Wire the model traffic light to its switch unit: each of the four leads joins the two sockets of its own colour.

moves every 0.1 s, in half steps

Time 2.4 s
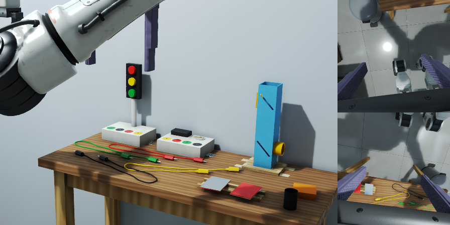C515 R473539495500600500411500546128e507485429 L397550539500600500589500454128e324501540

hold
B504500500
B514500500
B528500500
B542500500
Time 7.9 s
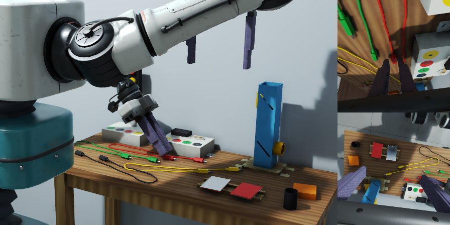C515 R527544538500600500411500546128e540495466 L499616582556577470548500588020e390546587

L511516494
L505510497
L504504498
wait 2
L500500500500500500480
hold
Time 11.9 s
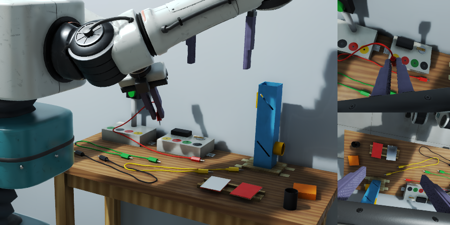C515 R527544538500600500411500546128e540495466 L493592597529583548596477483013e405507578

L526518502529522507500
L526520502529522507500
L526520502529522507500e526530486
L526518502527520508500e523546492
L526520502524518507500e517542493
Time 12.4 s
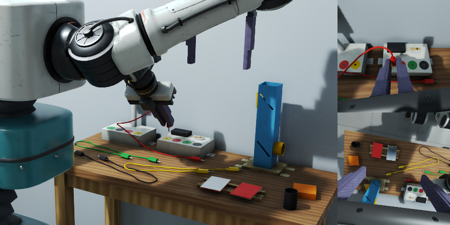C515 R527544538500600500411500546128e540495466 L500598598534571562591492460013e413514573

L524518503521516505500e517540493
L521518500515512503500e514534492
L514514501508506502500e507528496
L510510502e505520497
L505504502502500499500e504512498
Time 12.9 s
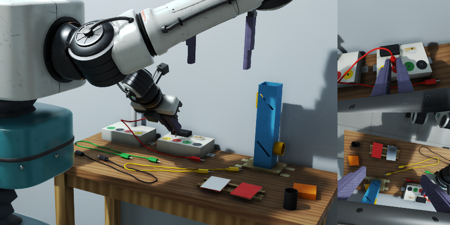C515 R527544538500600500411500546128e540495466 L505602599537564567587500451013e417522572

hold
hold
hold
hold
hold
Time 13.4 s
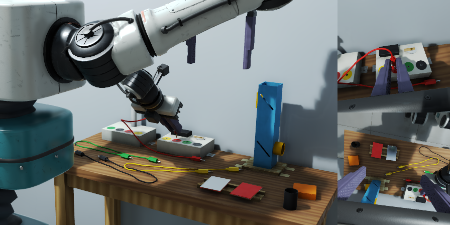C515 R527544538500600500411500546128e539495466 L505602599537564567587500451013e417523571

hold
L501502497
L501504497500502500500e497510504
L501508497e495522507
L500514500e495526507
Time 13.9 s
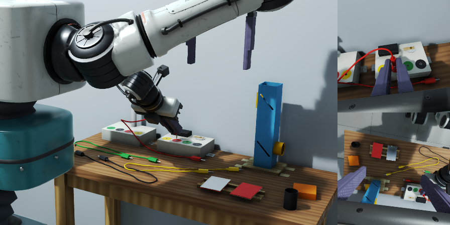C515 R527544538500600500411500546128e539496466 L505603598538564567587500451013e416525572

L500518500
L500520500
L497524499499500503500
L496528497
L496528497
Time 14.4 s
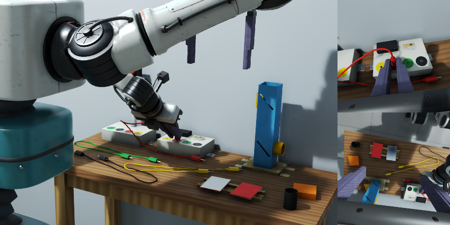C515 R527544538500600500411500546128e540495466 L505607598538563568587501451013e416529572

L495528498496500502500
L494524497
hold
hold
L496516497
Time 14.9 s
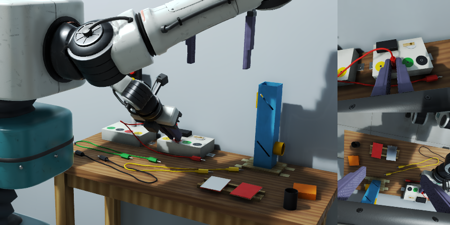C515 R527544537500600500411500546128e540495466 L505608598539562568587500450013e416530572

L496510497
L499504498
L499498498
L500496500
hold
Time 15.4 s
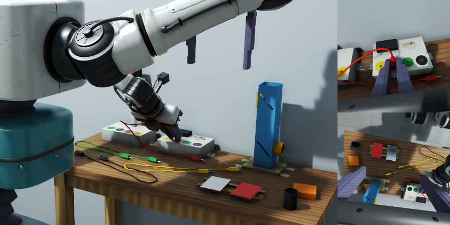C515 R528544538500600500411500546128e540495466 L505608598538564567587500451013e416529572

hold
L499496498500500500510
L499496498500500500507
hold
hold
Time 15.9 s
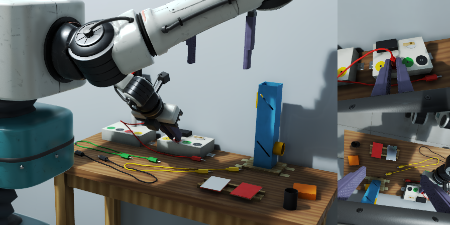C515 R528544538500600500411500546128e540495466 L505608598537565566587500450013e416529572

hold
hold
R500502504500502500487 L499500498
R500504513500504500500 L494494494
R499510523500508500473 L488484486
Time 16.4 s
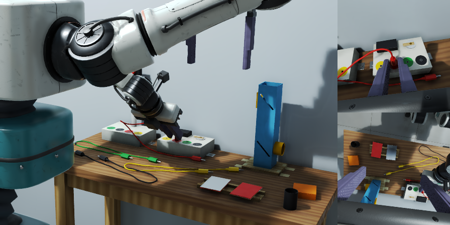C515 R527544539500600500412500547128e539495467 L505606597538565566587500450020e416528572

R496518531500516500500 L482470478
R496526539500524500476 L470456478
R497530540500530500500 L454442486
R497534540500534500486 L440438502
R497538540500536500500 L430440522
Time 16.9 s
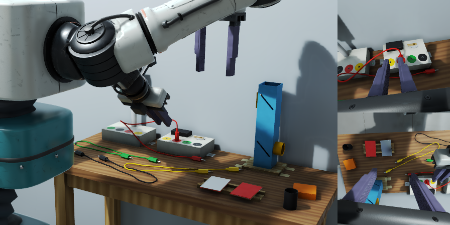C515 R527551549500600499425500567073e538495476 L495594593538564566587500450020e409517578

R497542538502536499487e493500529 L423448539
R496542536502536499500e492498527 L419456552
R496542534502536499487 L417464560
R497544533500536500500 L417468565
R499546532500536500486 L417472565
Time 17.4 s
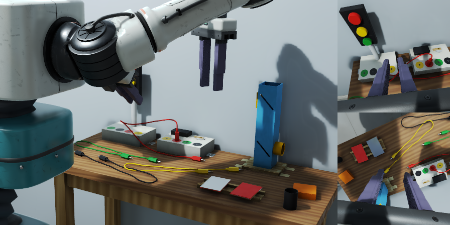C515 R526563559500600499452501588047e536496485 L473582607538564566587500450020e385506588

R498544530502536499500 L417476565
R497546529502536499487 L416480563
R497546529501536502500 L413482562
R497546529501536502500 L417486558
R496546527502536499500 L427490550
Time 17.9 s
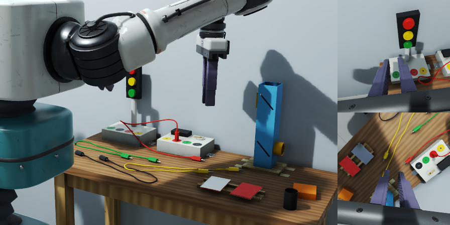C515 R525576567499600500485500599020e535500493 L450577624538565566587500450020e357503590

R498548526502536499500 L441494538
R500548525500536500500e488510529 L460498526
R497550524500534500500e488512529 L478498514
R497550524502536499500 L492498506
R500552521502536499500
